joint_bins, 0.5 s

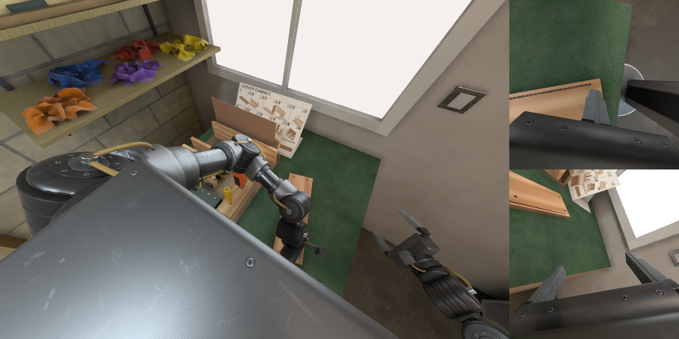R joints 18 59 -60 114 7 -12 -21, 508 -243 186, 74 57 -35, 47 -6 88, 110. L joints 55 7 -105 106 -59 -38 82, 280 -41 49, -3 -32 -95, -100 9 0, 0. Torso joints 882. Base. Head 34 55. Camera 108 40 767, 47 32 -82, 56 -83 0

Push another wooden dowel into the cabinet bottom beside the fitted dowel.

127 129 128 130 129 127 127 255 142 129 136 142 107 137 149 83 128 128 128 128 128 128
